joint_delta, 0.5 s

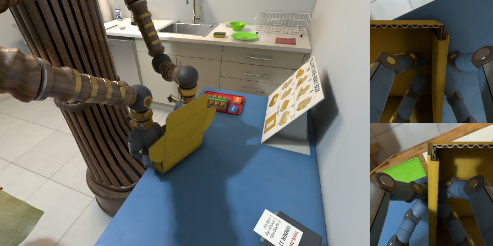R joints 58 87 -135 123 58 -56 53, 459 -297 813, 0 0 -100, 92 40 0, 12, tips 0 -17 171, 15 1 170, 2 15 170, -15 -3 170. L joints -5 20 -40 95 13 -109 -18, 535 -99 806, 0 0 -100, -40 92 0, 38, tips 0 34 179, 24 0 179, 0 -23 179, -34 0 179. Torso joints 424. Base. Camera 802 -721 1408, -33 71 -62, 92 39 -3

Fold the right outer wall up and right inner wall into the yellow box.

R513492506500497491488488t500508495i492492495m494493496r514506491 L500500500499499501500490t500500500i489500500m500511500r500500500 T501 B500500500
